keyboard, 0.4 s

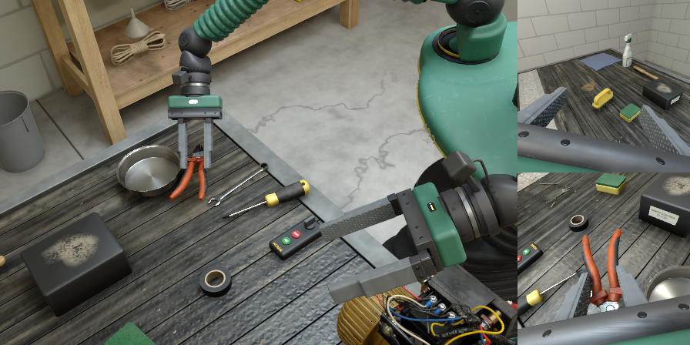R -206 880 906, -5 69 -73, -100 -2 5, 39. L 47 599 434, -94 33 -11, -2 28 96, 110. Base. Camera 1701, -6 71 70, 100 8 0

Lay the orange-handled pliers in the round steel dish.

R> a44 r6 w14 k4 e16 j2 x10
